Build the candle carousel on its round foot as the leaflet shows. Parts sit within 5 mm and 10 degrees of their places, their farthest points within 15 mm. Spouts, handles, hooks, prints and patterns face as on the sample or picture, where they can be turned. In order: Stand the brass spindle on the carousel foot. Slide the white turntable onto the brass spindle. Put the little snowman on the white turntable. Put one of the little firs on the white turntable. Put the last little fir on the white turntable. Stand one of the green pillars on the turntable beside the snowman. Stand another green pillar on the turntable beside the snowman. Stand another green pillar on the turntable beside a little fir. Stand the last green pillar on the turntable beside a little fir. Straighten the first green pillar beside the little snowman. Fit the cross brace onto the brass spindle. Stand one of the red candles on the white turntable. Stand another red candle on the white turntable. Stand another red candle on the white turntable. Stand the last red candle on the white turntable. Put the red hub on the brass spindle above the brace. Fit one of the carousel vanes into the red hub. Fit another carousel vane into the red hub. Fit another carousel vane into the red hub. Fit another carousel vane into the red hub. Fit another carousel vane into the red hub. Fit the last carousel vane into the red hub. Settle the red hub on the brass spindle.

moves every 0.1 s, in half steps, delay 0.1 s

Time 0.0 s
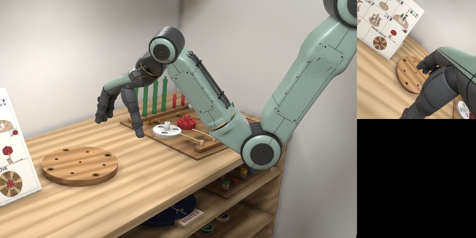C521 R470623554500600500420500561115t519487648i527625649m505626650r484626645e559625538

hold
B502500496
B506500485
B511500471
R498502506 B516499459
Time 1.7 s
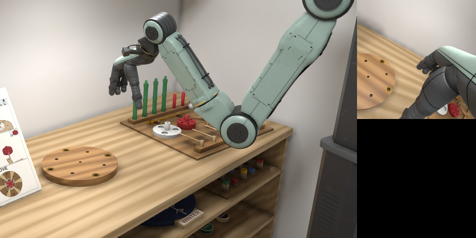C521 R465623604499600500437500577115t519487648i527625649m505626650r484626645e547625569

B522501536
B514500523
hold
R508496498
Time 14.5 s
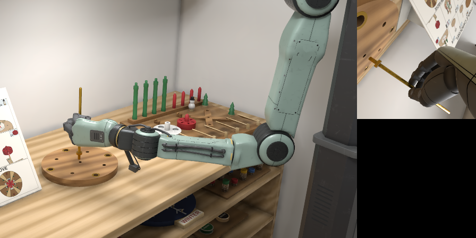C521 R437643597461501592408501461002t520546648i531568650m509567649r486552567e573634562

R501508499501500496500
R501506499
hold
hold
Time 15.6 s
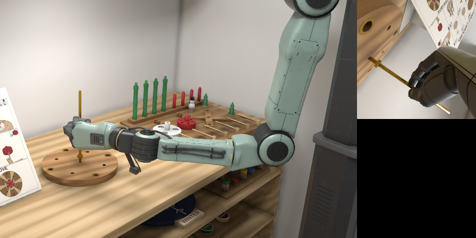C521 R437645597461501592408503461002t520546648i531568650m509567649r486552567e573634562

R500510500
R500510500
R500510500
R500510500
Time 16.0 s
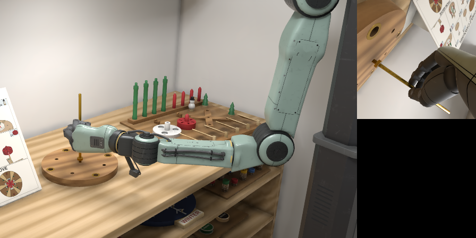C521 R437648597461501592408503461002t520546648i531568650m509567649r486552567e572634562

hold
hold
Rt502511496i499494498m499494497
Rt500504499i500498499m500498499
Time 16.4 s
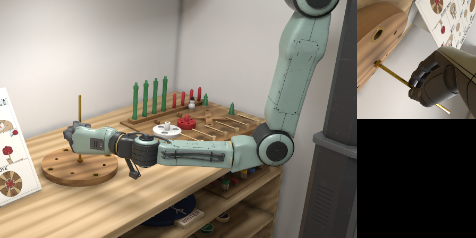C521 R437649597461501592408503461002t520546648i531568650m509567649r486552567e572634562

Rt500499500i500501500m500501500
hold
Ri500501500m500501500
Rt501500500i500501500m500501500
Rt501497500i500503500m500503500
Rt500492500i500507500m500507500r500499503
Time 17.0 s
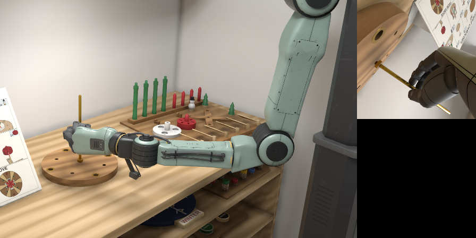C521 R437649597461501592408503461007t520543648i531570650m509569649r486552567e572634562

Rt500490500i500510500m500510500r500499506
Rt499489500i500511500m500511500r500499506
Rt500491500i500508500m499509500r500499507
Rt500494500i500505500r500499506
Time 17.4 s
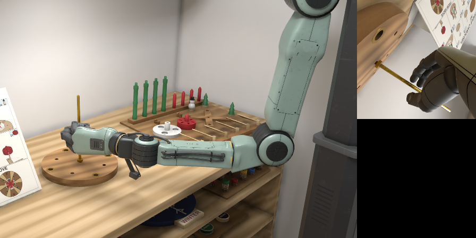C521 R437649597461501592408503461030t520532648i531581650m509581649r486550574e572634562

Rr500499505
hold
Rr500499501
hold
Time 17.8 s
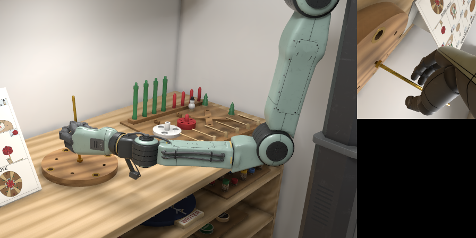C521 R437649597461501592408503461038t520528648i531585650m508585649r486548580e572634562

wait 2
R501500499
R505500488
R510500477
R513498471497502500500
R514498472492504500500
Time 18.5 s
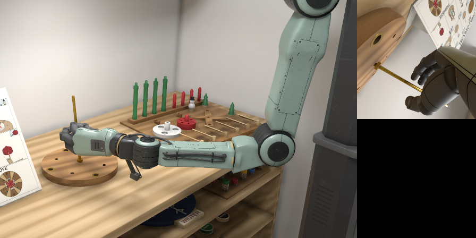C521 R439649594462502592408502462038t520528648i531585650m508585649r486548580e574634562

R520496481479510500500
R526494489467516497500
R537492501457520493500
R549494515452524494500
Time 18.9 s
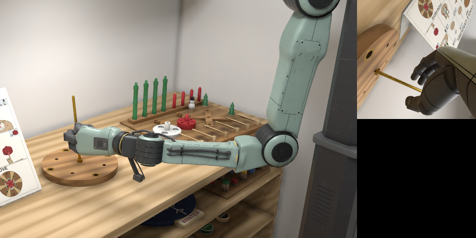C521 R444649590470520593405497470038t520528648i531585650m508585649r486548580e575634562

R558498537450526492500
R565502562450526492500
R565504581456524495500
R562506589462522498500
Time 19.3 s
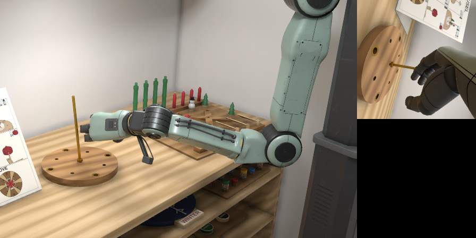C521 R458650600489555582401495490038t520528648i531585650m508585649r486548580e580634563

R556508589466520499500
R551506587470516500500
R549506586472514501500
R549508586475514501500
